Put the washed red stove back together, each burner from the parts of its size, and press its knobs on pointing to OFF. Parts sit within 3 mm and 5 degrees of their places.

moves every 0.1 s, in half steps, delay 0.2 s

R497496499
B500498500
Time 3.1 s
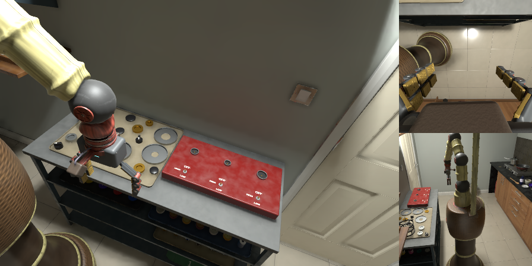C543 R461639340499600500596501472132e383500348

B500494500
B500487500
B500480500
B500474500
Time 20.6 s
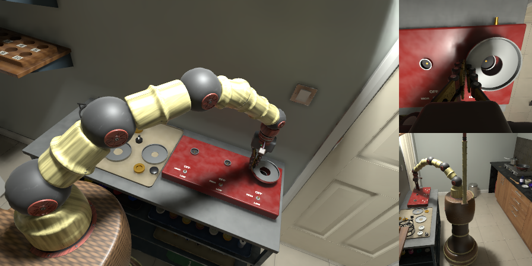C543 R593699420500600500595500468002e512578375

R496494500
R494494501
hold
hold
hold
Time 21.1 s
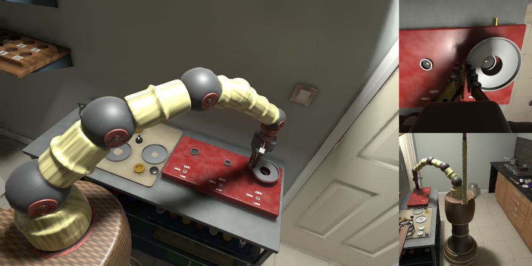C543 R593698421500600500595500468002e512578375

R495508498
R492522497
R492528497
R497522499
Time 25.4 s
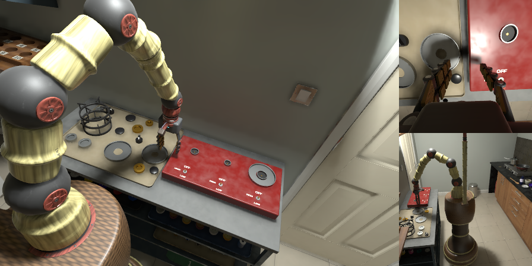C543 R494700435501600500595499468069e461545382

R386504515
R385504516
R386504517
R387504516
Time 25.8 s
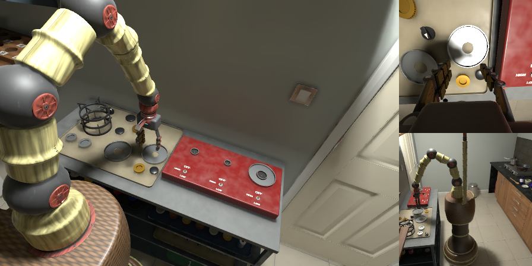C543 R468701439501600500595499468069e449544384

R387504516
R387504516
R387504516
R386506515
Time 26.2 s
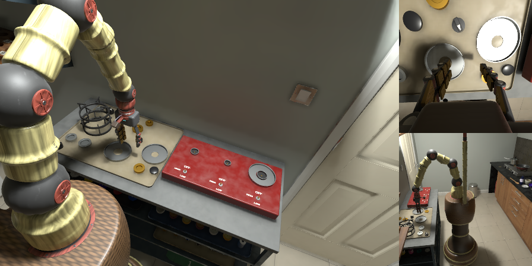C543 R445703442501600500595499468069e437544387

R386504515
R387504516
R387504516
R387508516
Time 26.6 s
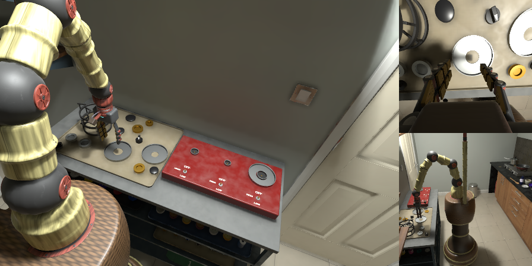C543 R422704445501600500595499468069e425545390

R389510516
R398512516
R412514513
R442518509
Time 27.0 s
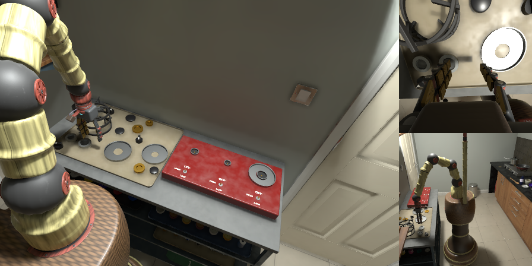C543 R399707449502600500595498468069e412548393

R467518505
R489512501
hold
R502496499
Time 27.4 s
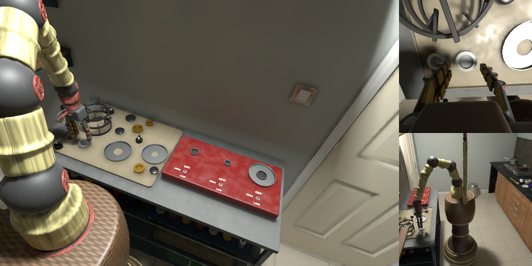C543 R388711451501600500595499468069e405553396

hold
hold
hold
hold
R505498497
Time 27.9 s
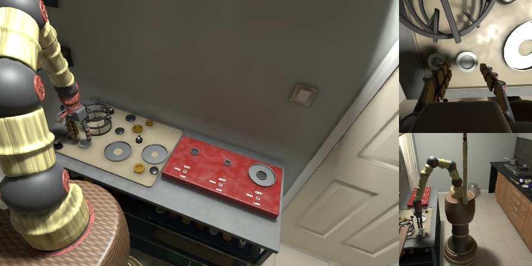C543 R388711451501600500595499468069e405553396

hold
hold
hold
R504510498
R508524498
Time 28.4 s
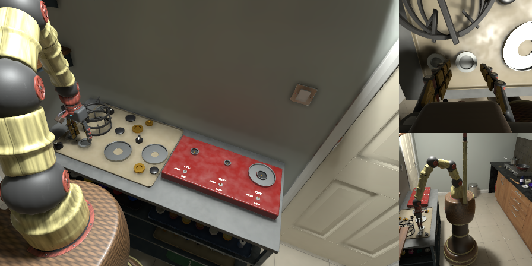C543 R389711451500600500595500468069e405553396

R508536498
R504538498
R503532496
R501520497501500502480
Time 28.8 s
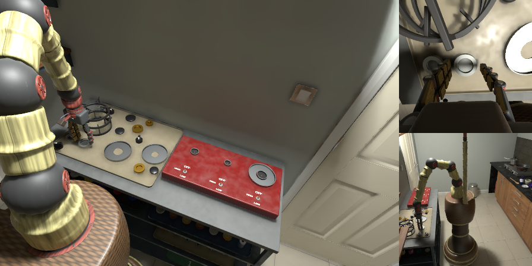C543 R389717451500600500595500468069e405556399

R500506500
R501502497
hold
hold
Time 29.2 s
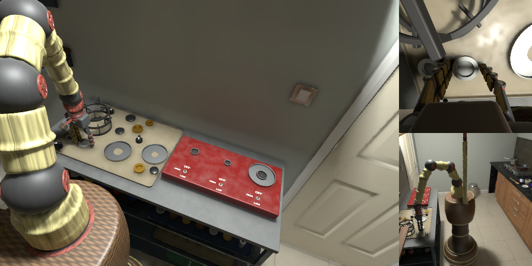C543 R389721451500600500595500468067e404560401

hold
hold
hold
R501478497
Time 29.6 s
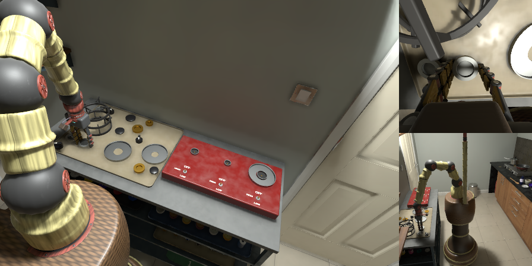C543 R389721451500600500595500468058e404560401

R507458496
R530438494
R558434486
R586442484
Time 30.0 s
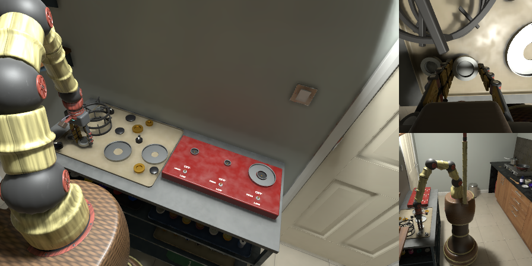C543 R390717451500600500595500468058e405557399

R605458481499500498500
R614474478
R615482480
R617488479
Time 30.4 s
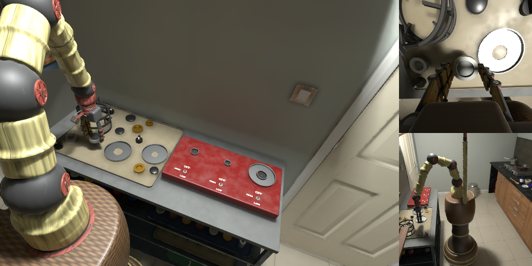C543 R408706448499600501595501468058e415548393

R617488479
R616490477
R617490479
R619492478
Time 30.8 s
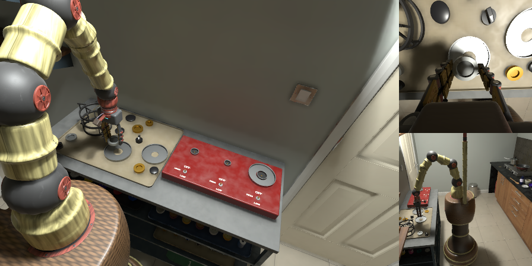C543 R431704444499600500595501468058e428545390

R619492478
R617492479
R617490479
R617490479
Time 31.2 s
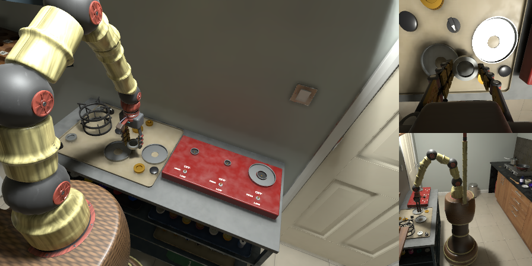C543 R452703441499600500595501468058e440544387

R617492479
R619492478
R619492478
R617492479
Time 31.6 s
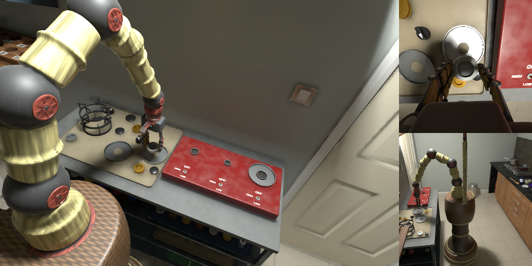C543 R478702436499600500595501468058e452545384

R615490480
R617490479
R617492479
R615492480
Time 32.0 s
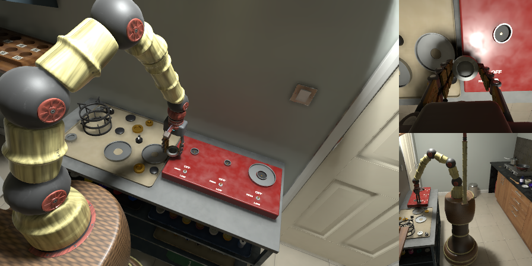C543 R502700432499600500595502468058e464547381

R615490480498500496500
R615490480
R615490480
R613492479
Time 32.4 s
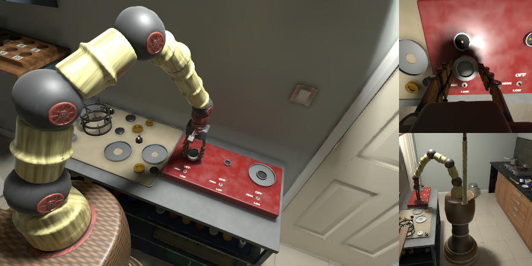C543 R526699429499600500595501468058e476550379

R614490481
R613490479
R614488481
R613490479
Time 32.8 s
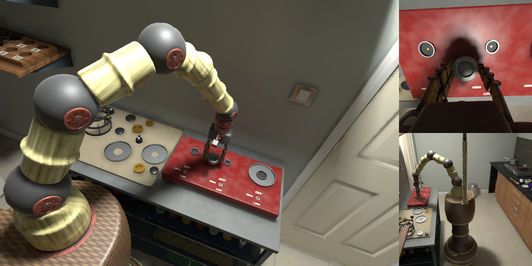C543 R549698425499600500595501468058e488556377

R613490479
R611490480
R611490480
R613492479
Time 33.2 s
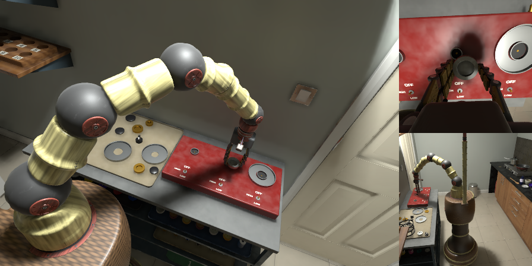C543 R573697421499600500595501468057e500564375

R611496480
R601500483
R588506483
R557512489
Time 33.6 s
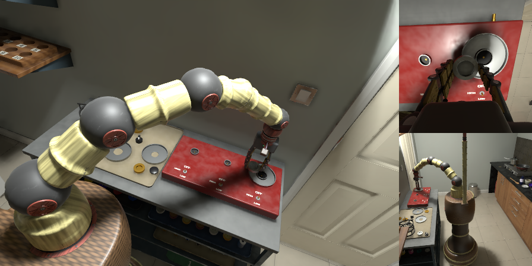C543 R596696417499600500595501468057e512577373

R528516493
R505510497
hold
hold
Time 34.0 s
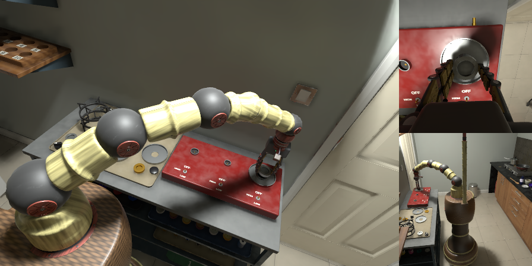C543 R607700415499600500595501468057e520589372

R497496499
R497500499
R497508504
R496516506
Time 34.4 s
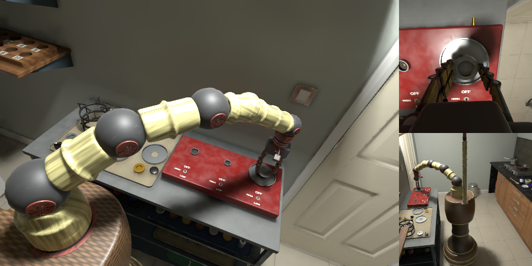C543 R607700415500600500595500468057e520590372

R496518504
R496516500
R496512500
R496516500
